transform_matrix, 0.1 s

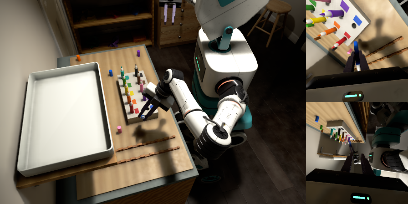R 260 -335 270, 12 92 -37, -99 13 0, 31. L 420 208 123, 48 5 -88, -80 44 -41, 17. Base. Camera 403 792 929, -3 -64 -77, -100 4 0
right matrix: -0.049 -0.992 0.119 0.260 -0.370 0.128 0.920 -0.335 -0.928 0.001 -0.373 0.270; gripper: 0.031
left matrix: -0.363 -0.798 0.481 0.420 -0.896 0.440 0.053 0.208 -0.254 -0.412 -0.875 0.123; gripper: 0.017
base: 0.000 0.000 0.000

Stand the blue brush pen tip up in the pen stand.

right matrix: -0.049 -0.992 0.118 0.260 -0.369 0.128 0.921 -0.335 -0.928 0.001 -0.372 0.270
left matrix: -0.404 -0.766 0.500 0.415 -0.828 0.538 0.156 0.191 -0.389 -0.351 -0.852 0.127; gripper: 0.000
